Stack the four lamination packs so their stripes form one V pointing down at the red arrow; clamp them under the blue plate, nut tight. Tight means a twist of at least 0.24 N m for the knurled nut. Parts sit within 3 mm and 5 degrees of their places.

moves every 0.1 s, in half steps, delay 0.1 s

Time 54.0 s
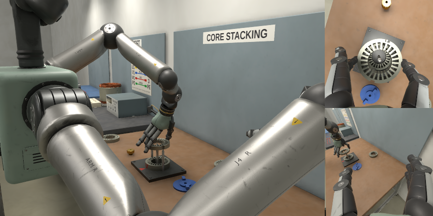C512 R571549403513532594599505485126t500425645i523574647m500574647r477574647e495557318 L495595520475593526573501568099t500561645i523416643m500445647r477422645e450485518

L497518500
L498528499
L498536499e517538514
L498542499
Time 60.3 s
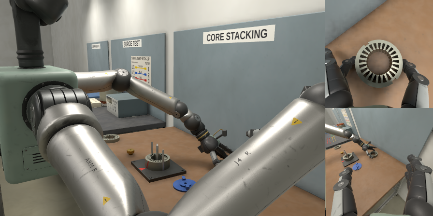C512 R571549403513532594599505485126t500425645i523574647m500574647r477574647e495557318 L567620518560576474460500408104t500563645i523397629m500442646r477398629e454529537

Lt500466502i500506505m500551493r500506505
Lt500462500i500508506m500554489r500506505
Lt500460498i500506505m500556486r500506505
L496496499t500460497i500506505r500506505
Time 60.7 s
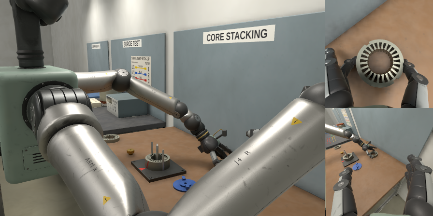C512 R571549403513532594599505485126t500425645i523574647m500574647r477574647e495557318 L567620519560576474460500408099t500562646i523404635m500445647r477403634e454529537

L496482499t500462498i500507505m500556487
L493464499498496499500t500464498i500506504m500554488r500507505
L483438499498488499500t500467499m500550490r500506504
L467422501498480499500t500470500i500504502m500546493
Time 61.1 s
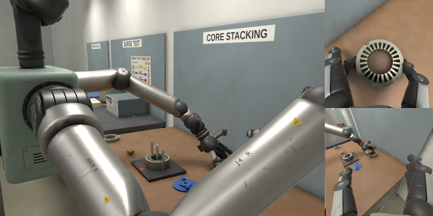C512 R571549403513532594599505485126t500425645i523574647m500574647r477574647e495557318 L566617518560576475462500408099t500562646i523411640m500445647r477409639e452524539

L440422500500464500500t500472500i500504502m500542494r500504502
L418430499500450500500t500474501i500504502m500539495r500505503
L408438498501442498500t500476501i500505502m500538496r500505503
L409450500500440500500t500476501i500505502m500536496r500505503
